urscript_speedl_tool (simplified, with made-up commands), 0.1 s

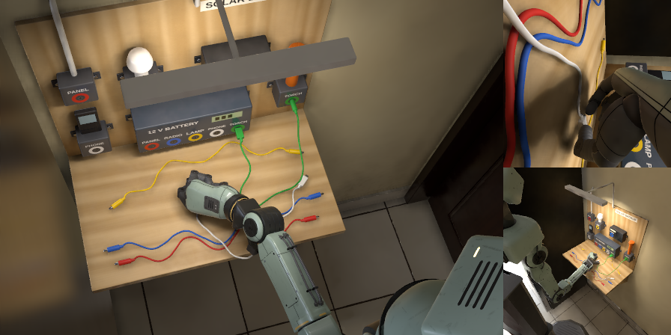R -15 1494 669, -2 64 77, -100 -3 -1, 10, tips 22 36 129, 25 76 131, 8 53 84, -14 49 76. Base. Camera 2405, 6 90 43, 100 -7 0

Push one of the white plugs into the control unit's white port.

speedl(in_tool([0.014, 0.000, 0.011, 0.00, 0.00, 0.00]), a=5)
rq_move(230)
set_thumb([0.000, 0.000, 0.000])
set_index([0.000, 0.000, 0.000])
set_middle([0.008, -0.008, 0.009])
set_ring([0.000, 0.000, 0.000])
set_base([0.000, 0.000, 0.00])
